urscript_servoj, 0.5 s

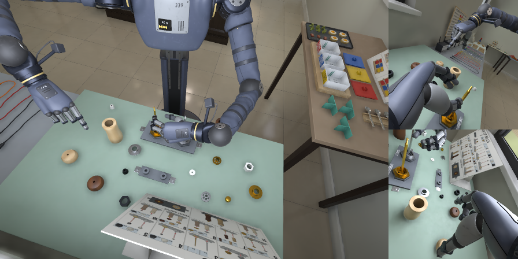R joints 114 79 -120 114 104 -46 -22, 471 -303 193, 0 0 -100, 64 77 0, 72, tips 15 -12 123, 18 105 124, 5 45 78, -10 40 66, -22 39 59. L joints 41 21 -41 82 110 -78 -6, 446 -21 174, -74 -49 -45, -49 86 -13, 27, tips 15 -26 124, 24 -68 125, 6 -68 125, -10 -41 66, -21 -39 59. Torso joints 770. Base. Camera 847 41 711, -55 8 -83, 1 100 9
servoj([1.9837, 1.3742, -2.1024, 1.9852, 1.8235, -0.8114, -0.3908]) # right
rq_move(65) # right
set_thumb([0.015, -0.012, 0.123]) # right
set_index([0.018, 0.105, 0.124]) # right
set_middle([0.005, 0.045, 0.078]) # right
set_ring([-0.010, 0.040, 0.066]) # right
set_little([-0.022, 0.039, 0.059]) # right
servoj([0.7146, 0.3651, -0.7152, 1.4305, 1.9266, -1.3603, -0.1101]) # left
rq_move(182) # left
set_thumb([0.015, -0.026, 0.124]) # left
set_index([0.024, -0.068, 0.125]) # left
set_middle([0.006, -0.068, 0.125]) # left
set_ring([-0.010, -0.041, 0.066]) # left
set_little([-0.021, -0.039, 0.059]) # left
set_torso([0.770])
set_base([0.000, 0.000, 0.0000])

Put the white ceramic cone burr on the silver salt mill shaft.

servoj([1.9608, 1.4472, -2.0933, 2.0454, 1.8727, -0.8457, -0.4479]) # right
rq_move(129) # right
set_thumb([0.015, 0.006, 0.121]) # right
set_index([0.015, 0.088, 0.123]) # right
set_middle([0.006, 0.044, 0.075]) # right
set_little([-0.021, 0.039, 0.058]) # right
servoj([0.7484, 0.4604, -0.6930, 1.5621, 1.8819, -1.3556, -0.0404]) # left
rq_move(183) # left
set_thumb([0.016, -0.026, 0.124]) # left
set_ring([-0.010, -0.040, 0.065]) # left
